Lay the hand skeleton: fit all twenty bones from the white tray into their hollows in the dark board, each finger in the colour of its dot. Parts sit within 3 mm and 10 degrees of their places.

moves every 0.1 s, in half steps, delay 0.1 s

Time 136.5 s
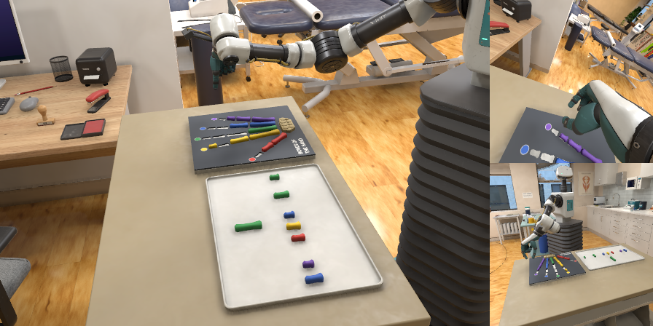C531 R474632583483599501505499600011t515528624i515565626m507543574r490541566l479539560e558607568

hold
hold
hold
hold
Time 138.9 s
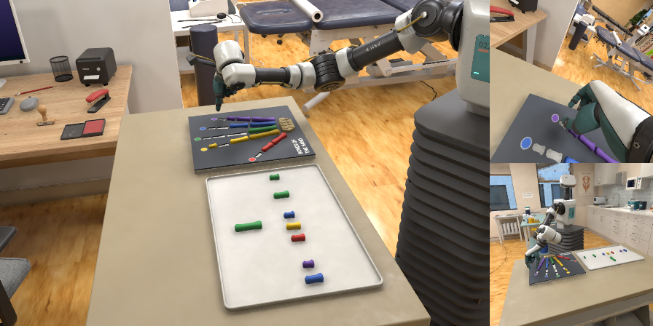C531 R475649579483599501498499600011t515528624i515565626m507543574r490541566l479539560e559625574

R529496414501440496500
R530496404501434496500
R532496396501430496500
R532498394501430496500
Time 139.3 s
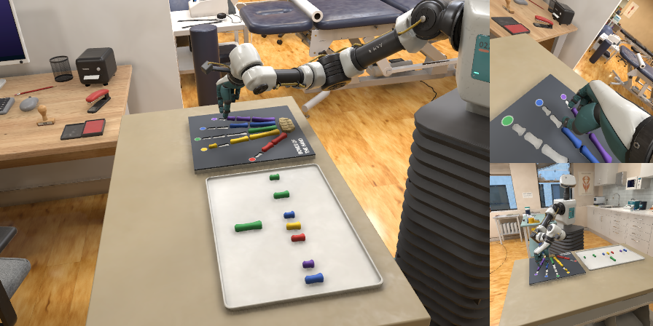C531 R479649564486599496462498593011t515528624i515565626m507543574r490541566l479539560e564627580

R533498390501428496500
R533498390501428496500
R533496386500428498500
R536496384502430498500
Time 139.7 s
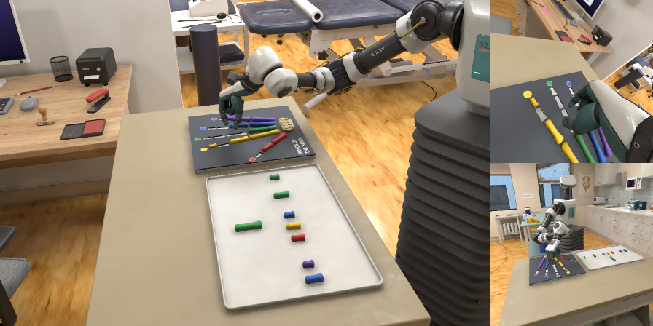C531 R485649544491599492424499565011t515528624i515565626m507543574r490541566l479539560e568632578

R534496384502432498500
R534498380502430498500
R537498378502430498500
R537496376502428500500
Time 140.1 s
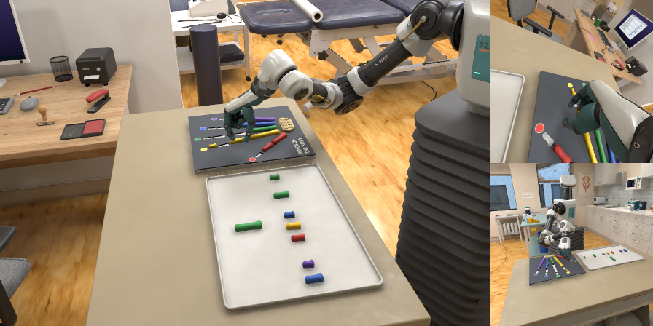C531 R492649521497600491403500525011t515528624i515565626m507543574r490541566l479539560e571642565

R540496373504428501500
R540496373504430501500
R540498369504432501500
R541496367502432500500
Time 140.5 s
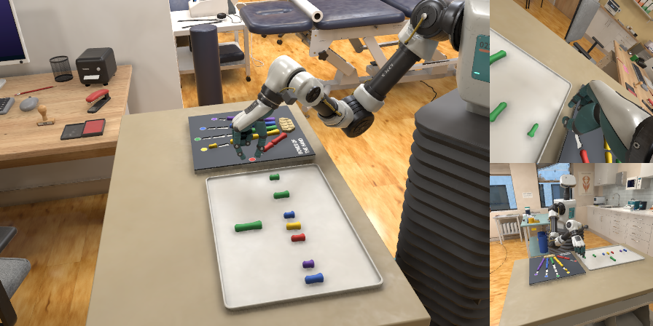C531 R499649497501600493403500478011t515528624i515565626m507543574r490541566l479539560e574649544

R541496365502432502500
R541496367502434502500
R541498367502434502500
R543498367502436502500
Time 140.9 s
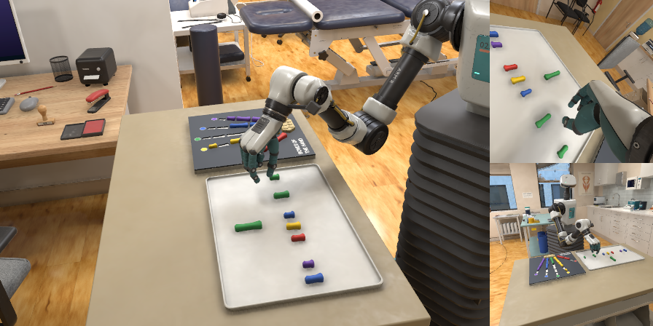C531 R506649471503600496422500437011t515528624i515565626m507543575r490541566l479539560e578649520

R543496365501438504500
R543496365501442504500
R543496367501444504500
R543496365500444502500
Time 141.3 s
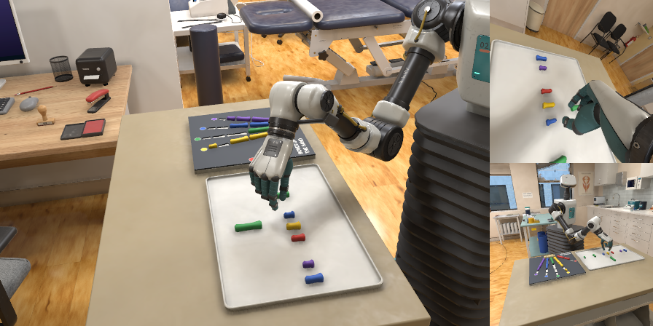C531 R514649446503600499454500411011t515528624i515565626m507543574r490541566l479539560e581642500

R543496365500446502500
R540498369499450504500
R539502379499454504500
R534508392499460504500
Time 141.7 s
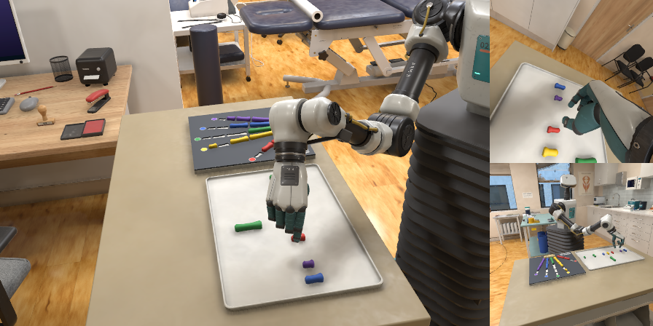C531 R522649420502600500489501401011t515528624i515565626m507543575r490541566l479539560e581630485

R528520419498472502500
R519530446498482502500
R508534475
R504528490
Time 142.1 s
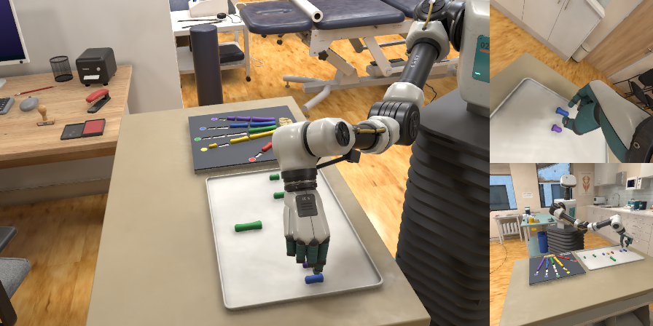C531 R527653403500600500510500401011t515528624i515565626m507543575r490541566l479539560e580619477

R502524500
R502518502
R502510502500500500500
R502502500
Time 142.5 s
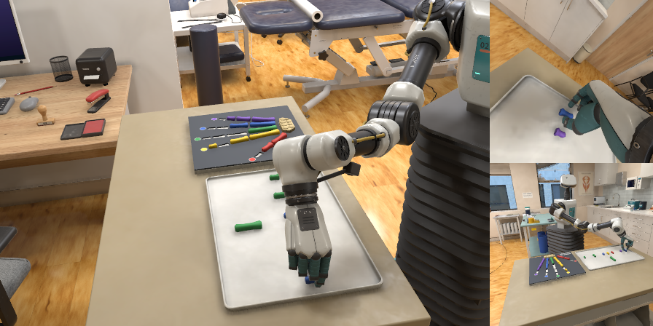C531 R527658402500600500511500401011t515528624i515565626m507543575r490541566l479539560e580619478

hold
hold
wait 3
R502496502
hold
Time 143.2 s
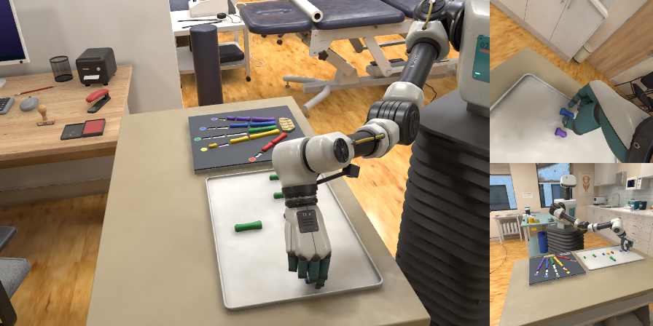C531 R527659402500600500512500401011t515528624i515565626m507543575r490541566l479539560e580619478

hold
hold
R500500500t500505500i501494500
R498504502
Rt499505500i500493500
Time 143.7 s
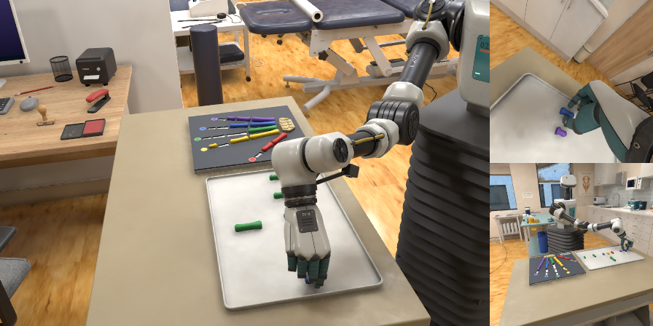C531 R527659402500600500512500401008t515530624i516562626m507543575r490541566l479539560e580619478

R502500500500500502500t500505500i500494500
Rt500504500i500494500
R504498501t500501500
Rt500505498i501494497m500500499r500500499
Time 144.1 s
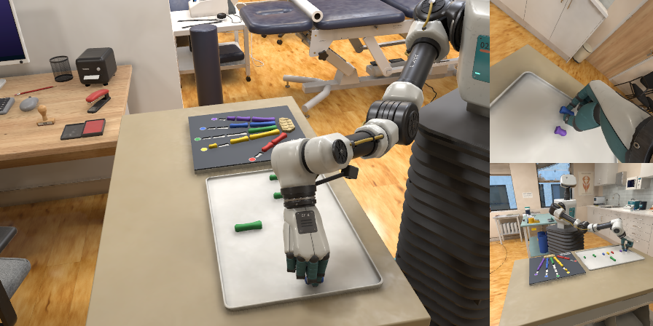C531 R526660402499600500512500401001t515534625i516557627m507543575r490541566l479539560e580619478

Rt501509497i502490496m500500497r500500497l500500498
Rt501513496i502488495l501500497
Ri502489496m500500497r500500497
R502496500m500500497r500500497l501501497
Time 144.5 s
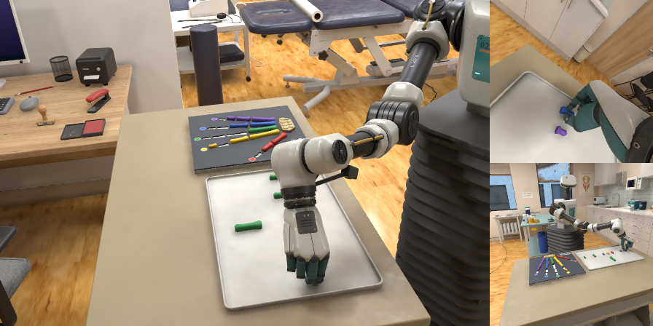C531 R526660402500600500512500401000t515534624i516556626m507543572r490540563l479539557e580619478

R502488500t502512496i502488496m500500497r500500497
R502478502m500500497r500500497l500500498
R500462510m500500497r500500497l500500498
R496452526
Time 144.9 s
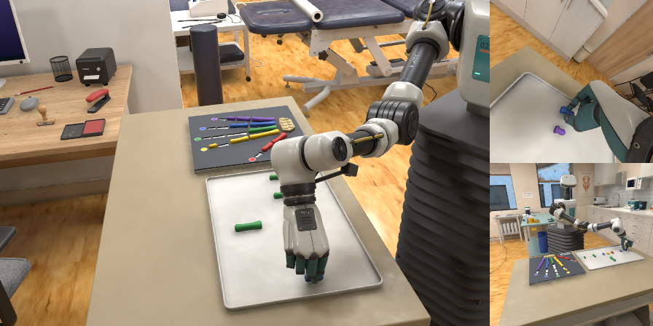C531 R526658402500600500511500401000t515535624i516556626m507543568r490540560l479540554e580619478

R486452557500502500500m500500497r500501498l500501498
R476460585
R469478612500504498500
R462488628500504500500t501511497m500501498r499501499l500501499
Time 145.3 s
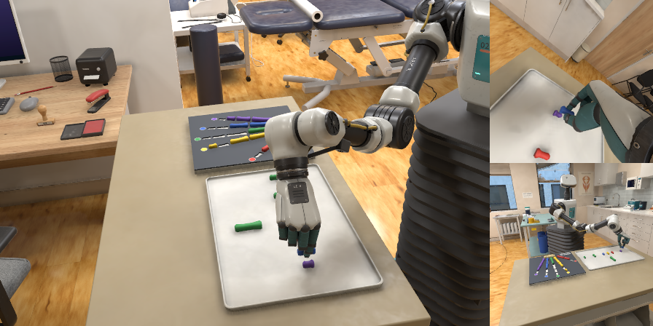C531 R523650414499600500510500401000t515535624i516556626m507544565r490541558l479541552e579624482

R461496635502506500500
R461496635
R461498637500504498500m500501499r500501499
R458498639500504498500
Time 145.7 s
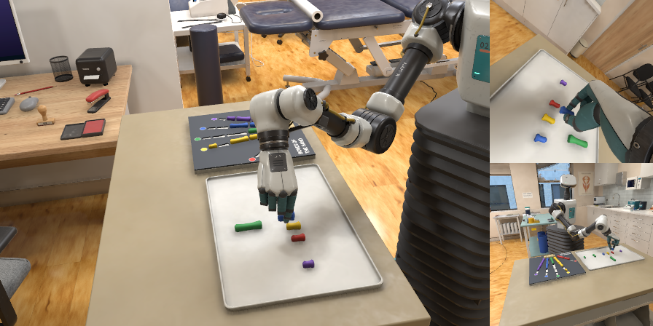C531 R515649440499600500507500400001t515535624i516555626m507545563r490542557l478541551e573634496

R461498637500506498500
R461496635
R461498635500504500500
R459496635500506500500
